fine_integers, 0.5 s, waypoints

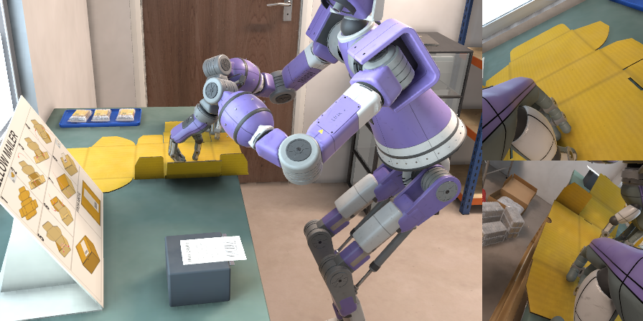R 453 -126 819, 2 5 -100, 18 98 6, 32, tips 16 14 107, 16 77 107, 6 44 75, -10 40 66. L 552 43 839, -11 -17 -98, -99 0 11, 18, tips 15 -29 125, 21 -63 125, 4 -61 124, -12 -62 120. Base. Camera 612 1393 1480, -14 -89 -44, -99 14 2
45265,-12558,81880,2853,31126,870,3156,1575,1388,10745,1632,7737,10740,599,4352,7462,-1032,4001,6626,55234,4337,83859,20894,-20756,619,1796,1454,-2916,12480,2092,-6308,12542,401,-6117,12354,-1245,-6209,12045,0,0,0

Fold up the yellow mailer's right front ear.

45405,-11568,83480,2835,31181,1450,1739,1673,1806,10546,1586,7781,10817,601,4327,7446,-1030,3998,6555,54838,4393,82059,20684,-20563,323,2797,1466,-2898,12484,2096,-6614,12633,400,-7645,12976,-1255,-7437,12469,4,3,5
